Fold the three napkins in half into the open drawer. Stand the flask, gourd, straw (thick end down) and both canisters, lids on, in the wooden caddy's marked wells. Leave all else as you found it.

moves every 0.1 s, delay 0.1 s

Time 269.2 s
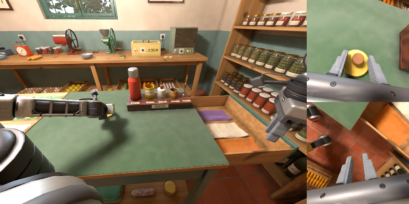C534 R583566307502600498559500581022e604507239 L432603380483565575598500522044e390536300 E535534

L500500500500500500460
L500500500500500500471
hold
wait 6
L501495499
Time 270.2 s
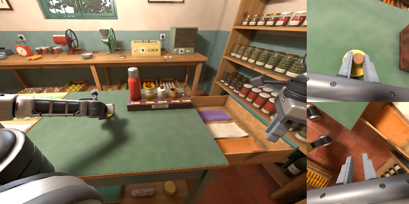C534 R583566307502600498559500581022e604507239 L432603380483565575598500522022e390536300 E535534

L502490499
L503484498
L504479498
L508474497
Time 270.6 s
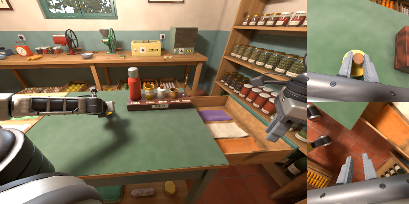C534 R583566307502600498559500581022e604507239 L433598379483565575598500522022e389536298 E535534

L513471497500499500500
L520473498
L526477498
L527479498
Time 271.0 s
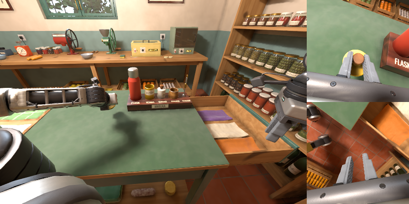C534 R583566307502600498559500581022e604507239 L440586378483565574597500522022e389536299 E535534

L528479498500499500500
L528480499
L528480499
L529481499
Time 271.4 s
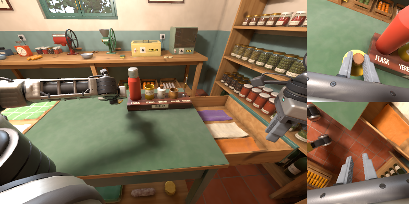C534 R583566307502600498559500581022e604507239 L452577378482565574597500523022e395535308 E535534

L530483499500499500500
L531486501
L532488504500499500500
L533491504500499500500e530491524
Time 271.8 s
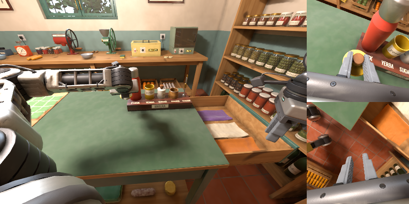C534 R583566307502600498559500581022e604507239 L465570378481565574597500524022e404533318 E535534

L533492504e532488522
L533492504501499500500e532490520
L533492505500498499500e532493518
L531493510
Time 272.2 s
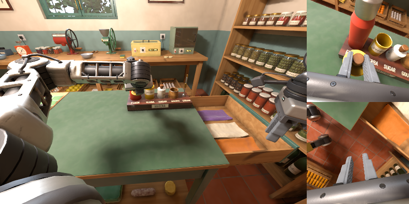C534 R583566307502600498559500581022e604507239 L480566380480564574597500526022e417529328 E535534

L529494516500499500500
L524496522
L520497527
L514498531500499500500
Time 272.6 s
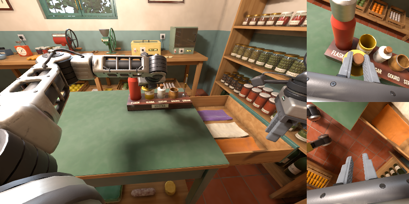C534 R583566307502600498559500581022e604507239 L491564388479565573596500528022e430527334 E535534

L508499532
L501501533
L495502533
L493505529
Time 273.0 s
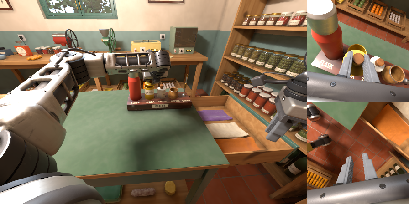C534 R583566307502600498559500581022e604507239 L494564402478565572596500529022e438527337 E535534

L494507522
L496509513
L498510506
L499506502
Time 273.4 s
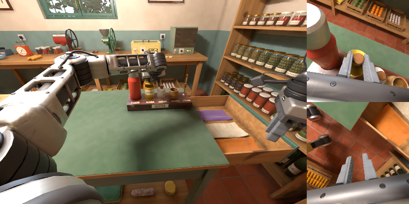C534 R583566307502600498559500581022e604507239 L491567410478565573596500529022e439529337 E535534

hold
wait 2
L500501500
L500502499
L500503499501500500500
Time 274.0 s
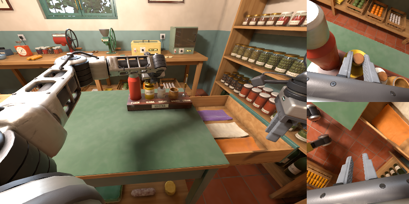C534 R583566307502600498559500581022e604507239 L491569410478565573596500529022e439529337 E535534

L500503499
L500504500
L500504500
L500503500
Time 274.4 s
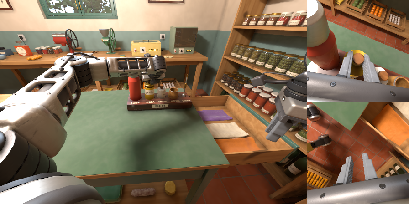C534 R583566307502600498559500581022e604507239 L491570410478564573596500529022e439530337 E535534

L500503500
L500503500
L500503500
L500503500
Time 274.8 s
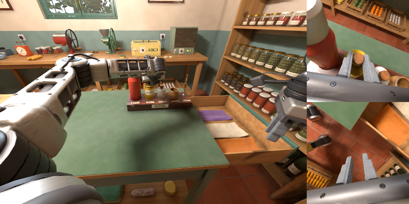C534 R583566307502600498559500581022e604507239 L491571410478564573596500529022e439530337 E535534

L500504500
L500505500
L499506500
L499507500
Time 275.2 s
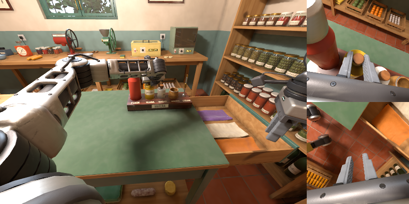C534 R583566307502600499559500581022e604507239 L491572410478564574596500529022e439531337 E535534

L499507500499500500500
L499508500
L500500501500500500500
L500500500
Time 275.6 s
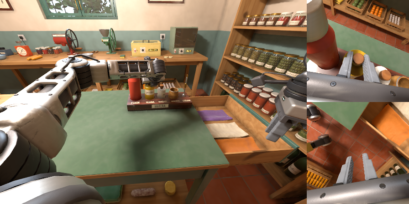C534 R583566307502600499559500581022e604507239 L491573410478564574596499529022e439531337 E535534

hold
hold
L499500500499500500500
hold
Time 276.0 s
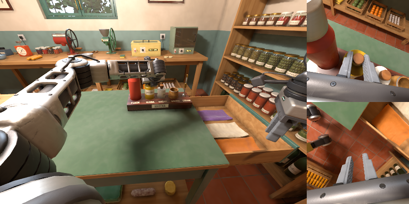C534 R583566307502600498559500581022e604507239 L491573410478564574596499529022e439531337 E535534

hold
L500500500
L500502500
L500505500
L500508500
L500510500
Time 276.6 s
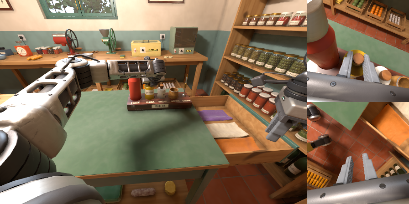C534 R583566307502600499559500581022e604507239 L491573410478564574596499529022e439531337 E535534

L500512501
L500514501
L499514500
L499515500
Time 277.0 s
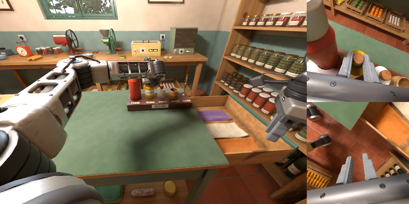C534 R583566307502600499559500581022e604507240 L491573410478563575596499529022e439532338 E535534

hold
L500516500
hold
L499517500
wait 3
L499513500
L499509500
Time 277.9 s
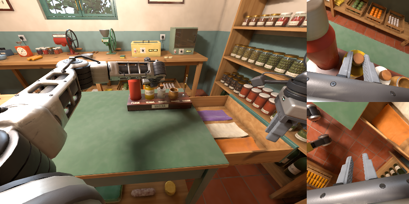C534 R583566307502600499559500581022e604507240 L491573410478562575596499529022e439532338 E535534

L500505501
L500501500
L500498500
L499495500
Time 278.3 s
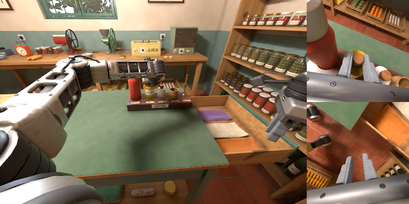C534 R583566307502600498559500581022e604507239 L491573410478564574596499529022e439531337 E535534

L500494500
hold
hold
hold
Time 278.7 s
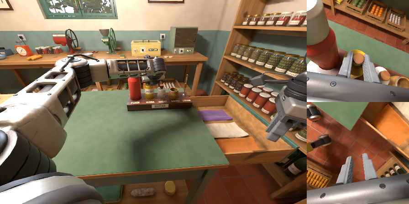C534 R583566307502600498559500581022e604507239 L491571410478564573596500529022e439531337 E535534

L500502500
L500504500
L500504500
L500503500
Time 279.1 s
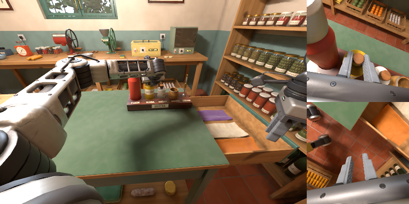C534 R583566307502600498559500581022e604507239 L491572410478564573596499529022e439531337 E535534

L500502500
hold
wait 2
L500501500500500500520
hold
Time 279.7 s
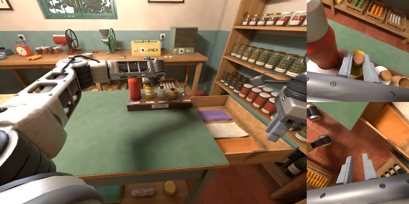C534 R583566307502600498559500581022e604507239 L491573410478564574596499529022e439531337 E535534

hold
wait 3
L500500500
L500498497
L501495494
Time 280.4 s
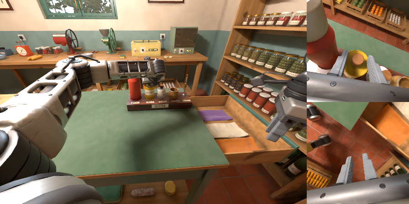C534 R583566307502600498559500581022e604507239 L491573410478564574596499529042e439532337 E535534

L503491491
L505488487
L505485483
L505483480
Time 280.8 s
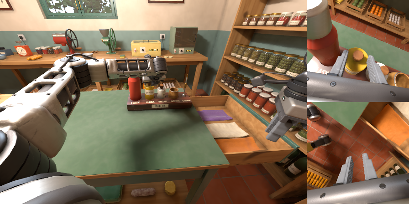C534 R583566307502600498559500581022e604507239 L493569406479564574596499529042e438530337 E535534

L505484478
L505485477500501500500
L505487476501503501500
L504490477501504501500
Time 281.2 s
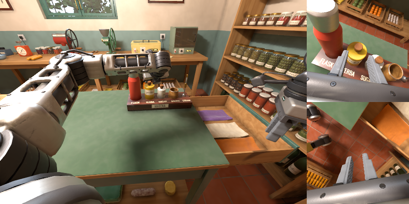C534 R583566307502600498559500581022e604507239 L495562396479564574596499528042e437528336 E535534

L503494486
L501498496500501500500
hold
L500501500
